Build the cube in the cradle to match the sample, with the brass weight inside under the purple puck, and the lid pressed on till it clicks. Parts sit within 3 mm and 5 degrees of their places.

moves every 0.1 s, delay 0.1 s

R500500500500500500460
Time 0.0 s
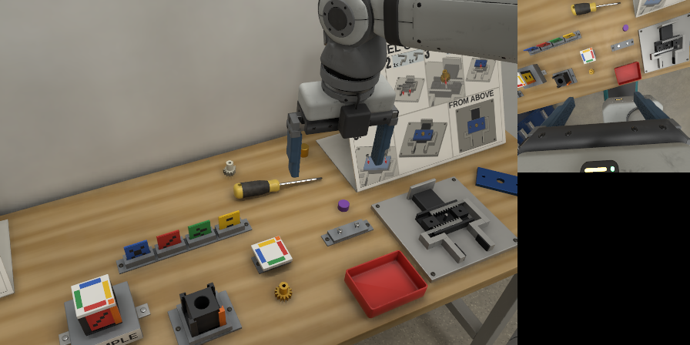C544 R525617377500600501598500521110e590545312

R500502504500502500460
R500505511500505500460
R499512525502512500460
R498519539504520500460
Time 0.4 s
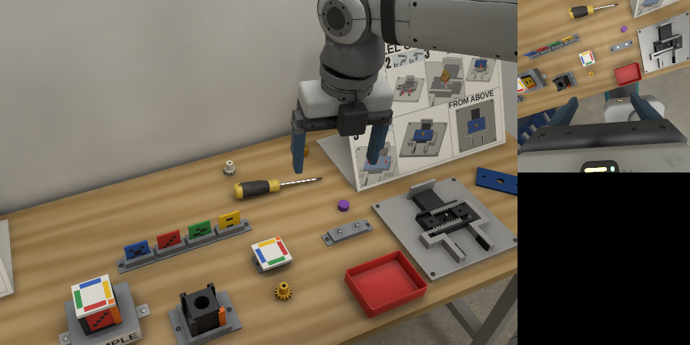C544 R525619381500600501599500515093e589545313

R498525550506529500460
R499529556507536499466
R500530558508540498500
R500531558508542496500
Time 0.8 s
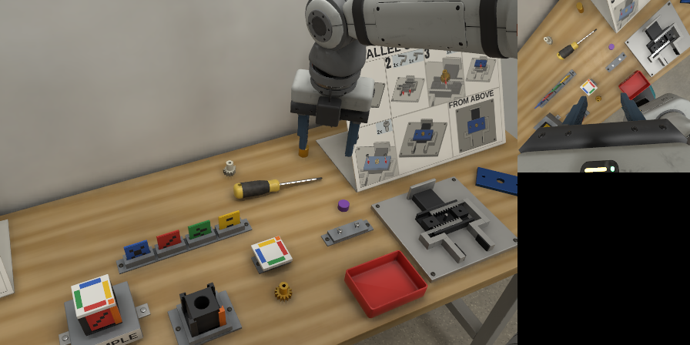C544 R525630402503600508595500469057e580546325

R500531557508542495500
R500532557507541495500
R501533556506536495500
R500534554505530495500
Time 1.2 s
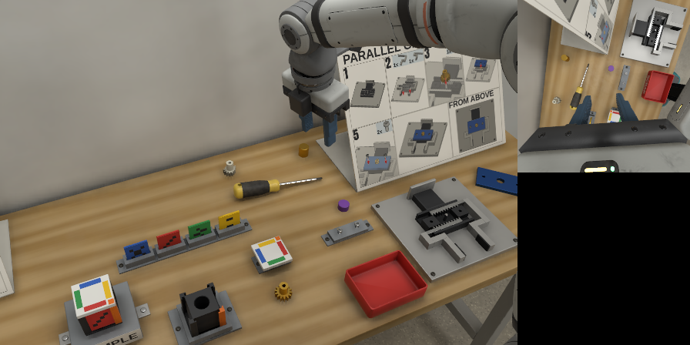C544 R526644427517598511560499420046e566552345

R500535553503520496500
R499537553502509498500
R499539552
R498541550
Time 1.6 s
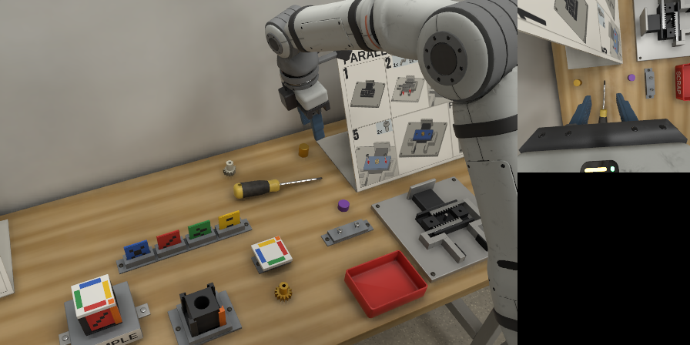C544 R526659450524597509538499408046e556566368

R497543546
R498545540
R499539529
R499529517
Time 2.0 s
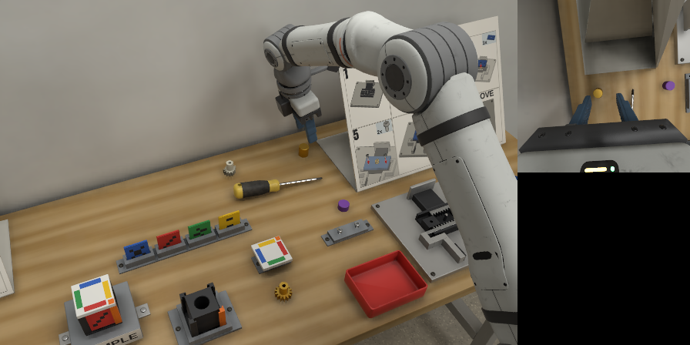C544 R526678468524597509538499408046e551583385

R499517508
R500509502
R500503500
hold
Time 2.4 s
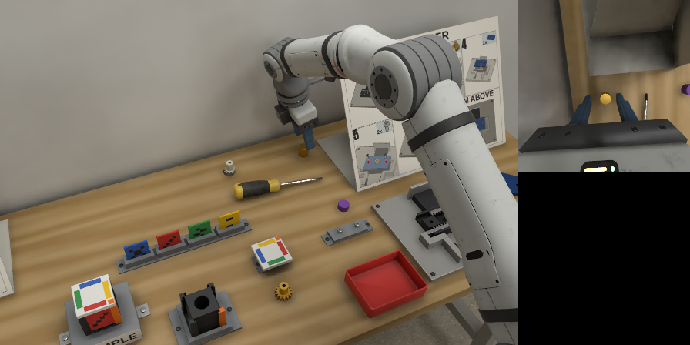C544 R526685472524597510539500408046e549590390

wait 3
R500500500
hold
hold
R500501500
R500508498
R500515497
R500515498
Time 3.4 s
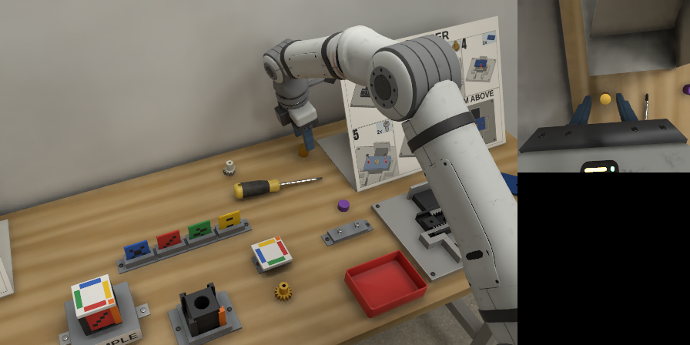C544 R526686471524597510539500408046e549590390

R500510499
R500504500
hold
R500500500500500500465
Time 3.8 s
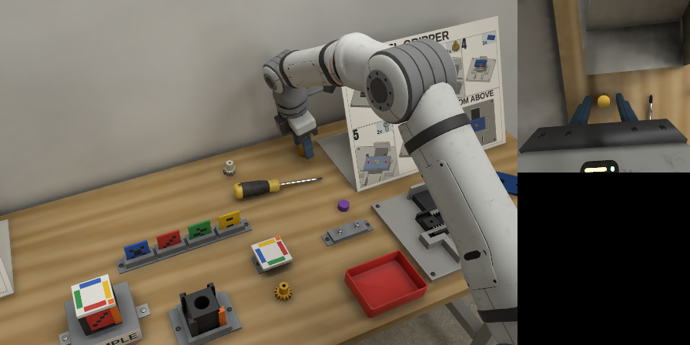C544 R526691471524597510539500408046e548592391

hold
hold
hold
hold
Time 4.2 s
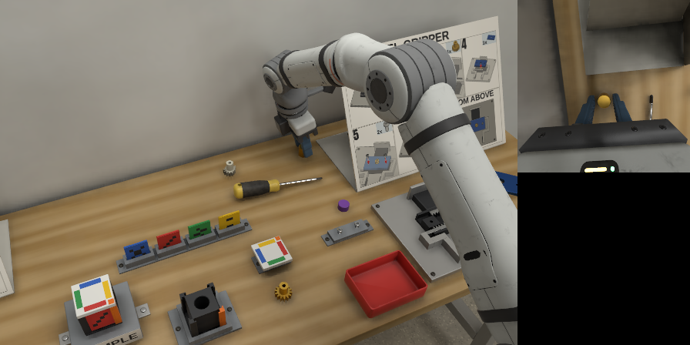C544 R526691471524597510539500408028e548592391

hold
hold
hold
R500491500
R500481499
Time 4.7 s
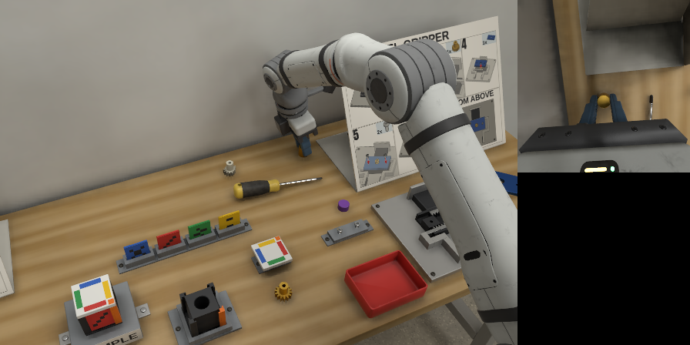C544 R526691471524597510539500408023e548592391

R499466497500496501500
R497454493500490500500
R491449482500486500500
R485453468500483500500
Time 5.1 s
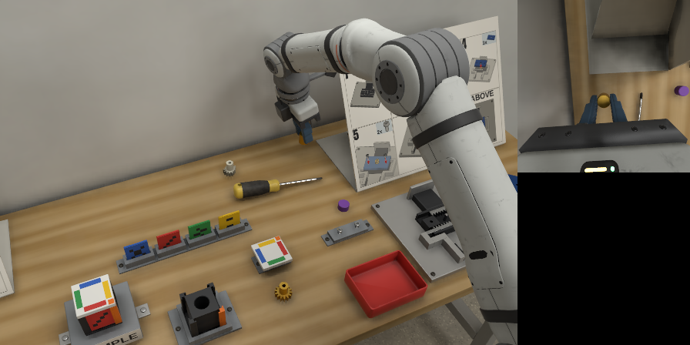C544 R525678470523597512545500411023e550585387

R480468455500481500500
R477484447500480500500
R475495443499479500500
R475498442499477500500
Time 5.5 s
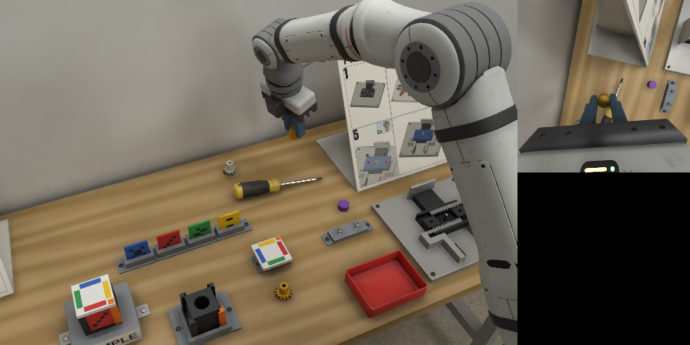C544 R517664452519596518568501427023e551569370

R475499442499476500500
R474499442500476500500
R473500442500476500500
R474500442499475500500
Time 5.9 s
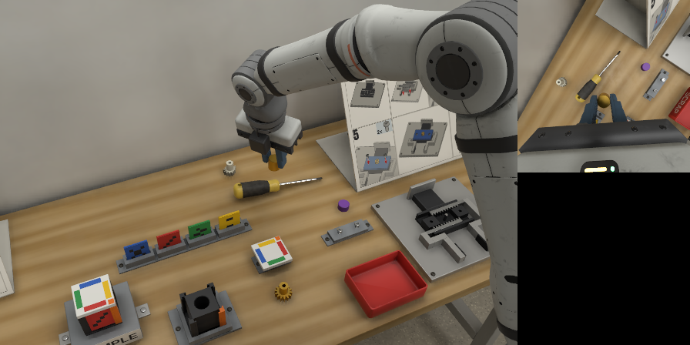C544 R505664427512596524589500455023e552560354

R474500441499476500500
R474499441499476500500
R473499441499477500500
R473500442499478501500
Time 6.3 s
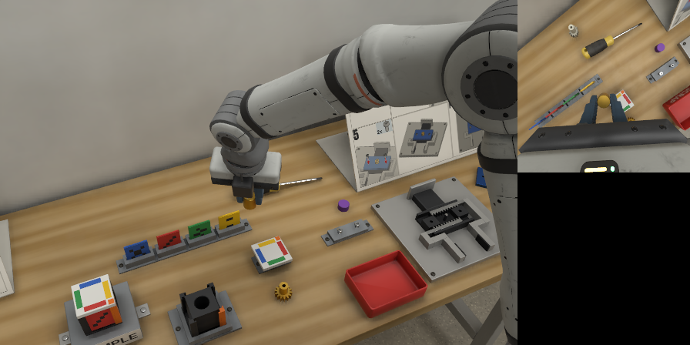C544 R493664402503596527600500490023e553555341

R474501442499479500500
R474502442499480500500
R475509444499482500500
R478516451500485500500
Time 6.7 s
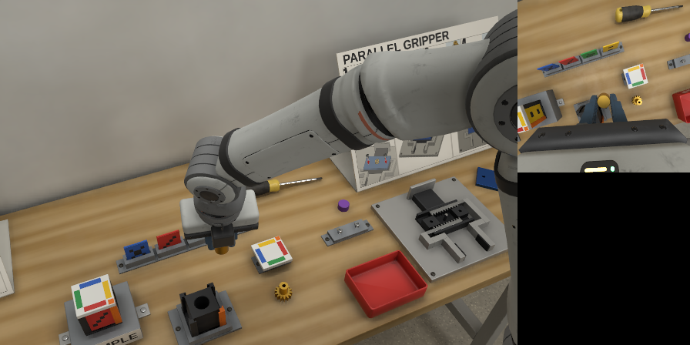C544 R481664377494596526597500522023e553553331

R486519468500490500500
R493519485499494501500
R498514496
R499508500
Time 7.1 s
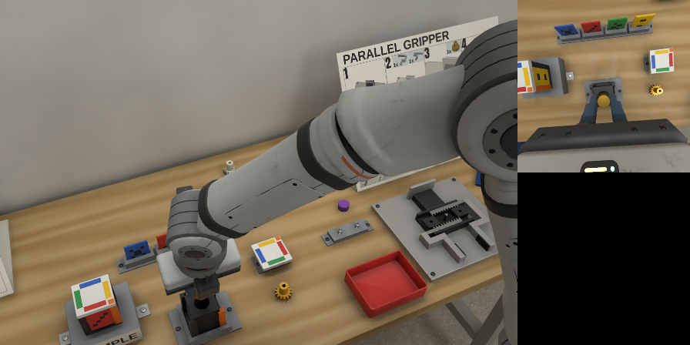C544 R474672362490596524592500538023e547554327

R499503500500500500500
hold
R500499500
hold
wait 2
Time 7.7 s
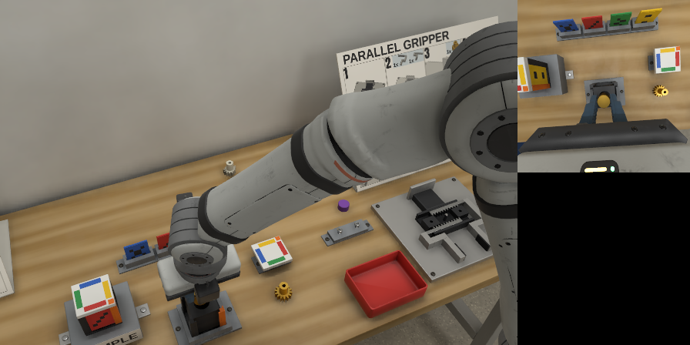C544 R474674362490597524592500539023e546555328

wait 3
R500501500
R501503500
R501505500
R501505500
R501505500
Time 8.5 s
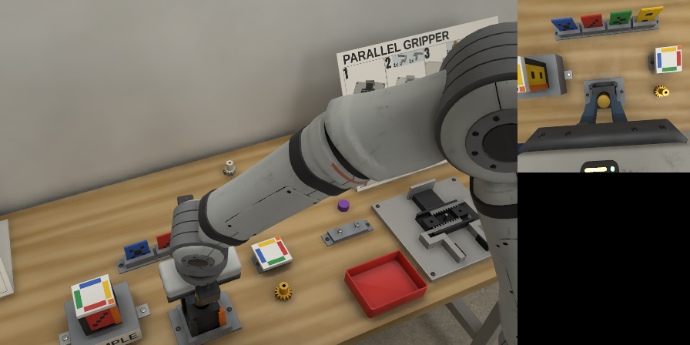C544 R474675362490597524592500539023e545555328

R500505500
R500504500
R500504500
R501504500
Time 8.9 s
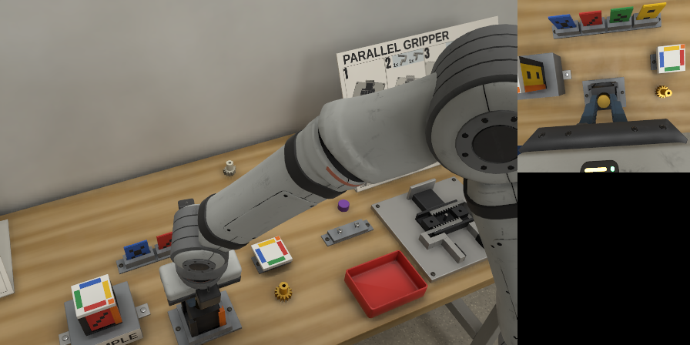C544 R474677362490597524592500539023e544556328

R500504500500500499523
R500502500
hold
hold
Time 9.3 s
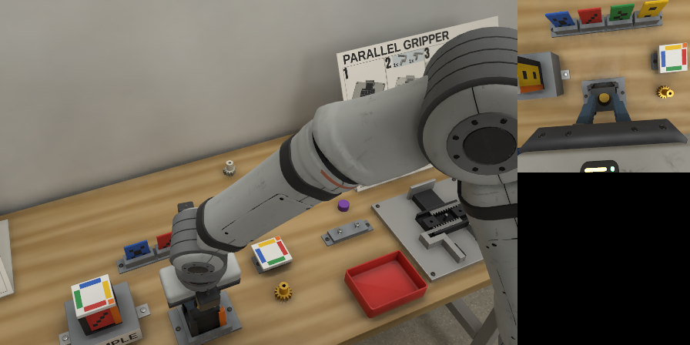C544 R474679362491597524592500539035e543557329

hold
hold
hold
hold
R500493500
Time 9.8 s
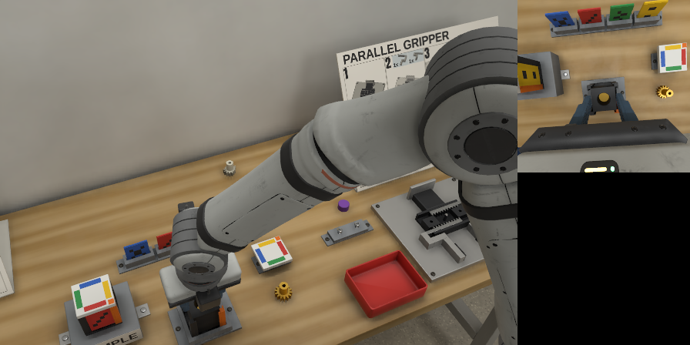C544 R474679362490597524592500539046e543557329

R502484502
R512476512499500500500
R524473524497500499500
R535480535497500499500
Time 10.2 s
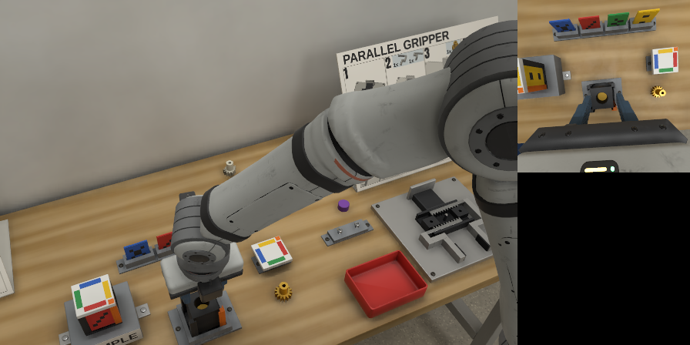C544 R476673364491597523592500539046e548554328

R541490541497500499500
R543497544496500498500
R544499545496500497500
R544500545496500497500
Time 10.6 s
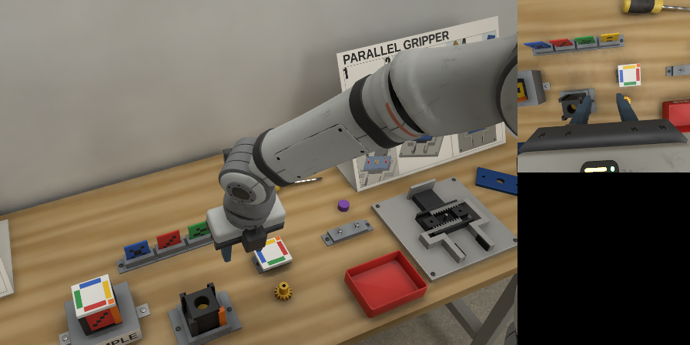C544 R494667381492598518592501539046e559551332

R545500544496500498500
R545501545496500498500
R544501545496500498500
R544500545496501497500
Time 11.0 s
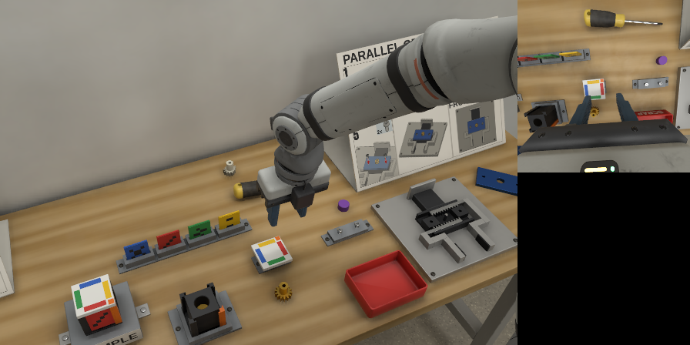C544 R514667399495599511592501539046e565551339

R544501545496501497500
R543508544496500498500
R541517542496500498500
R533532533497500497500
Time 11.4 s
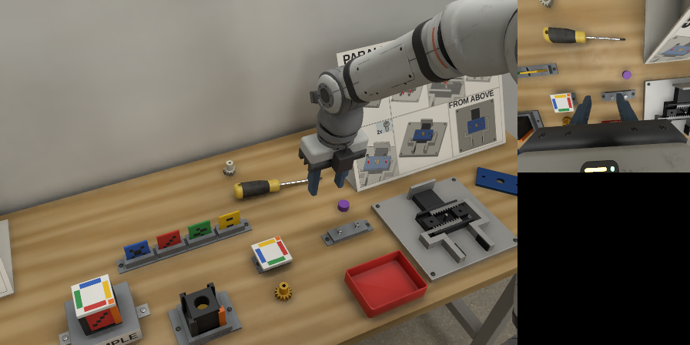C544 R533668418497600505592501539046e569553350

R523542523498500498500
R511538512499500498500
R504526504
R501514500
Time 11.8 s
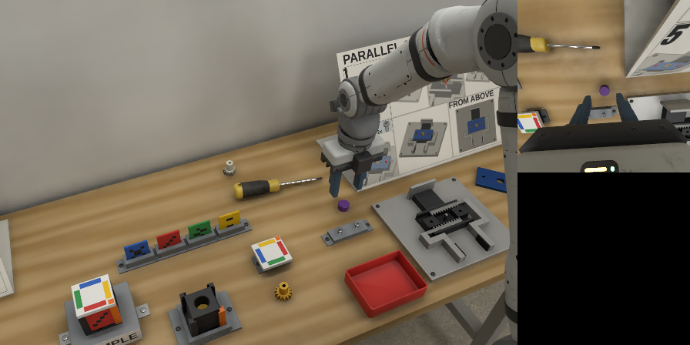C544 R544683429500600500592500539046e568561365

R500507500500500500500
R500503500
hold
hold
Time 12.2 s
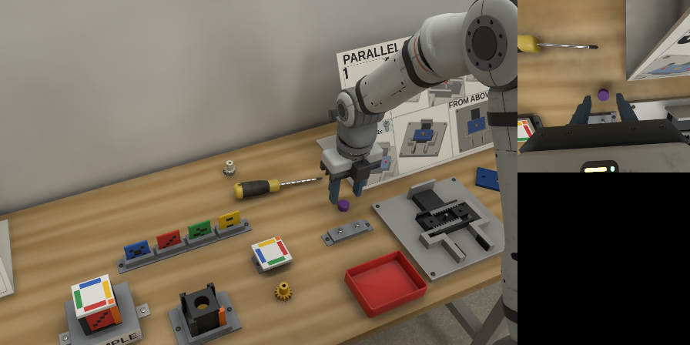C544 R544688429500600500592500539046e567563368

hold
R500500500
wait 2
R500507499
R500514498
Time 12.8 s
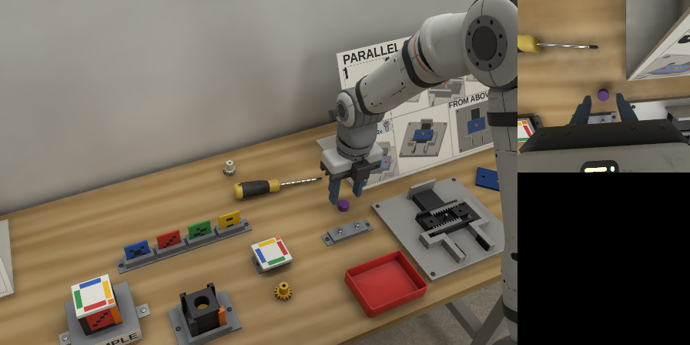C544 R544688429500600500592500539046e567563368

R500513498
R500509499
hold
hold
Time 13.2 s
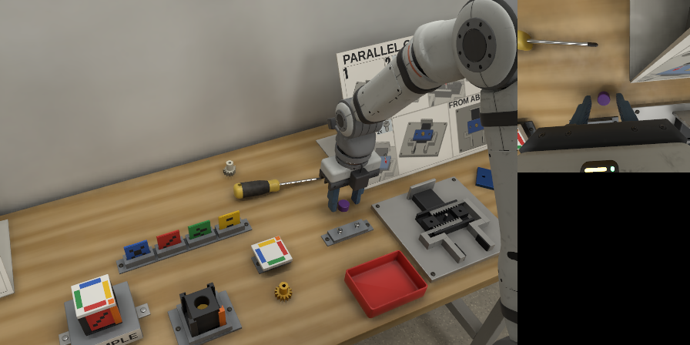C544 R544693428500600500592500539046e566565371

R500499500500500500465
hold
R500500500
hold
hold
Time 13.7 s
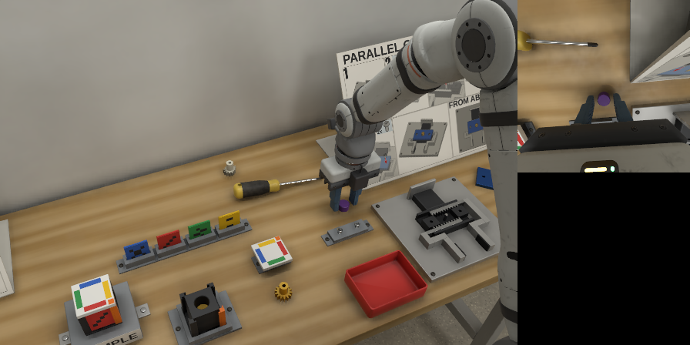C544 R544693428500600500592500539031e565565371

hold
hold
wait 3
R500492500
R500481499
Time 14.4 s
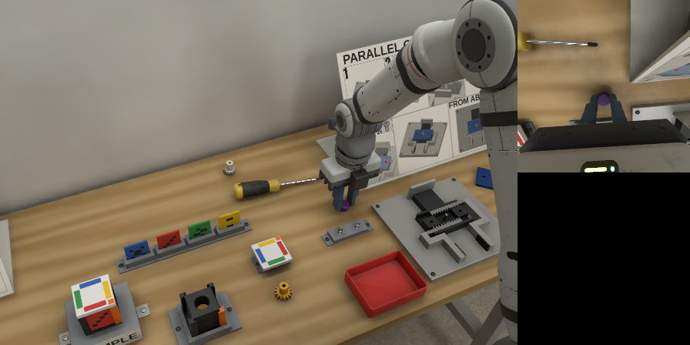C544 R544693428500600500592500539023e565565371

R498465498
R494453494
R484450484
R473455473
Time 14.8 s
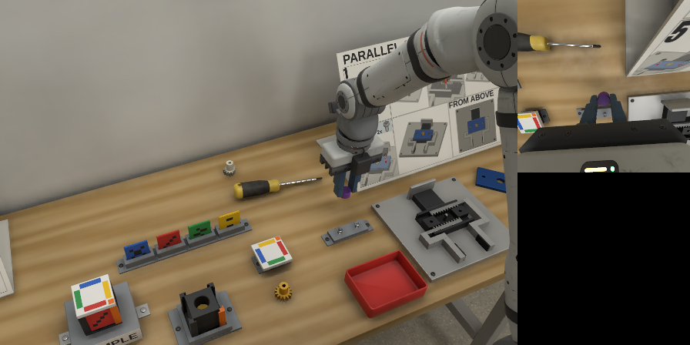C544 R543679427500600500592500539023e568559362

R463470463
R457486456
R454496453
R453499453
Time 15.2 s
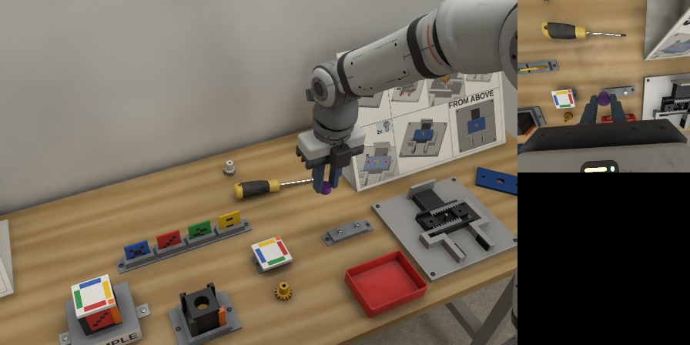C544 R527666412500600501592499539023e567553348

R454500453
R453501453
R453501453
R453501453
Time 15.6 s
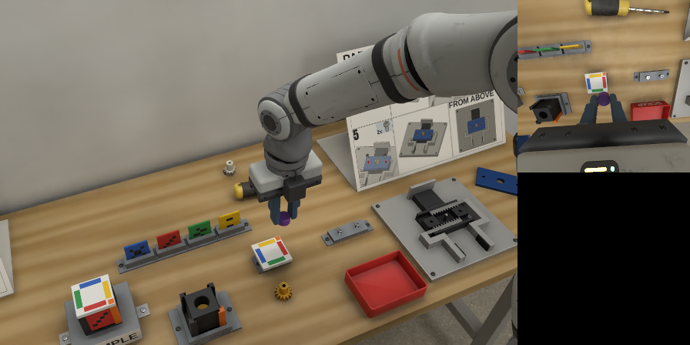C544 R507665392500600501592499539023e561552340

R453502453
R453504453
R456512457
R462520462
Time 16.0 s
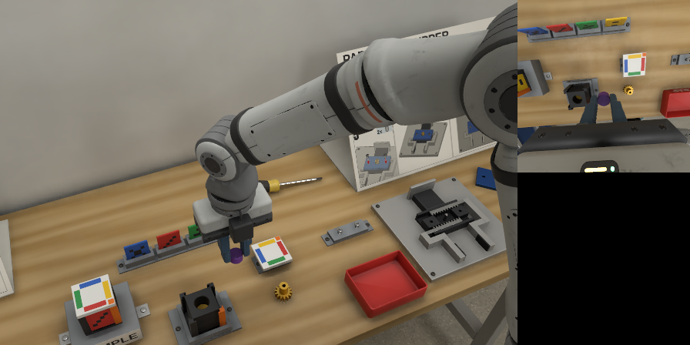C544 R486666373500600500592500539023e552554335

R475523476
R489521489
R497515497
R499509499
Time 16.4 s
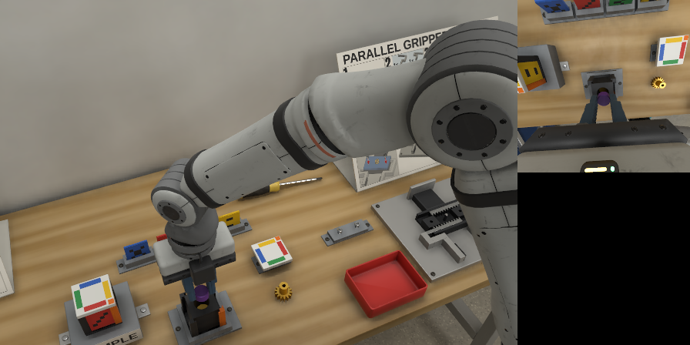C544 R475674362500600500592500539023e542558334

R500504500
hold
hold
hold
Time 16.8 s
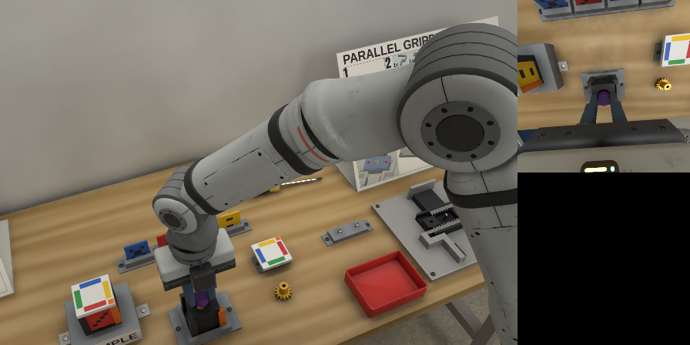C544 R475677362500600500592500539023e541559334

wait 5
R500501500
R500503500
R500505500501500499500
R500505500
R499504500
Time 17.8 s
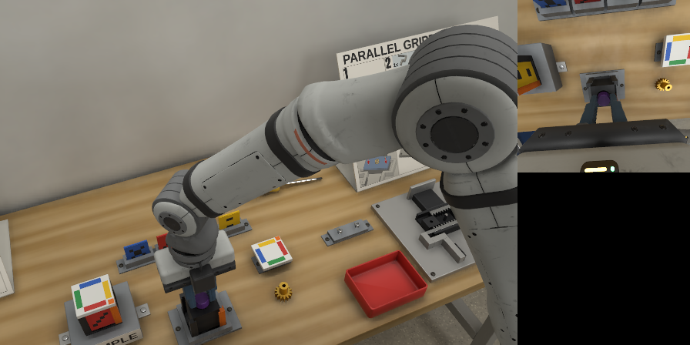C544 R475678362501600500592499539023e540559335

R500505500
R500505500
hold
hold
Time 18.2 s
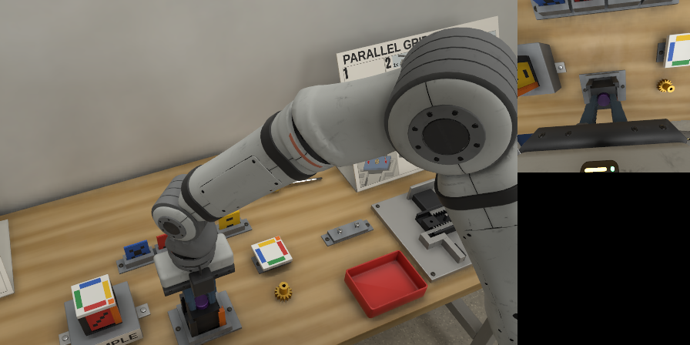C544 R474680362501600501592499539023e539560335

R500500500
hold
R500500500500500500524
hold
hold
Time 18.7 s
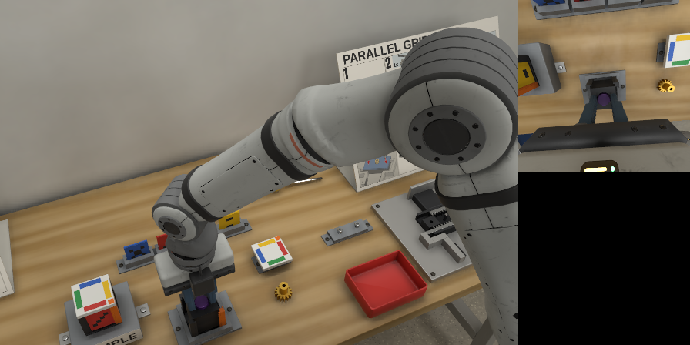C544 R474680362500600501592499539030e539560335

hold
hold
hold
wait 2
R501493501500502500472
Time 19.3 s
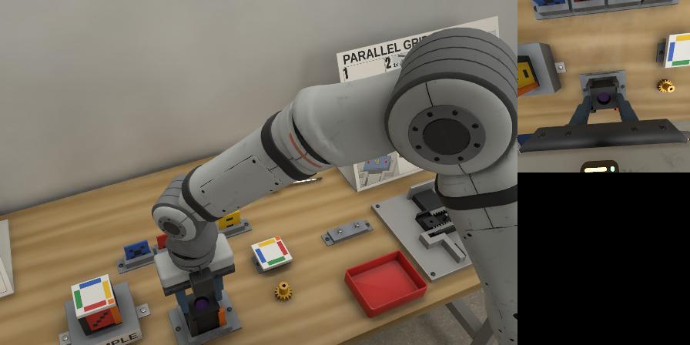C544 R474680362501600501592499539047e539560335

R501487505500505500500
R503486520500516501500
R505489535500527500500
R507493543500535500500
